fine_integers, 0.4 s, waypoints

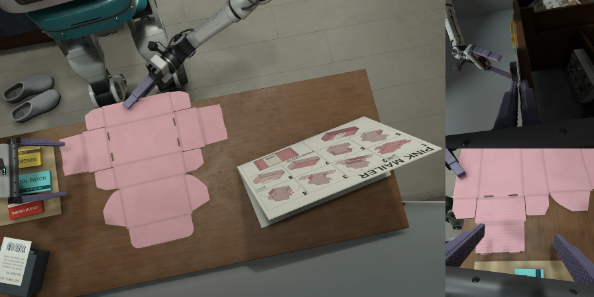R 489 -195 71, 5 56 -83, 97 -23 -9, 128. L 342 22 3, 53 -85 1, 0 -1 -100, 8. Camera 705 210 997, -15 5 -99, 29 96 0
48855,-19548,7086,-21078,-16096,-5534,12800,34225,2188,277,-5435,19005,-19122,778

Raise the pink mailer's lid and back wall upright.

52431,-16471,6086,-18855,-12022,-8858,12800,34235,2181,277,-5454,19042,-19083,38
